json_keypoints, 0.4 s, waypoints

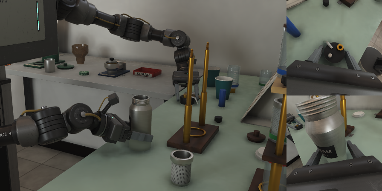R 582 24 45, 56 76 -34, 80 -59 0, 79. L 538 498 21, 37 -59 -72, -85 -53 0, 69. Camera 1044 -827 454, -46 84 -29, 88 48 2
{"right": {"points": [514.8, -67.2, 86.2, 542.3, 52.8, 45.2, 621.6, -5.8, 45.5]}, "left": {"points": [493.9, 569.2, 107.0, 500.4, 474.7, 20.9, 576.2, 521.7, 21.2]}}

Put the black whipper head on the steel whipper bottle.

{"right": {"points": [514.9, -67.0, 85.9, 551.8, 46.0, 45.0, 612.2, 1.4, 45.1]}, "left": {"points": [494.0, 569.4, 107.5, 508.9, 480.1, 21.5, 567.9, 516.6, 21.7]}}
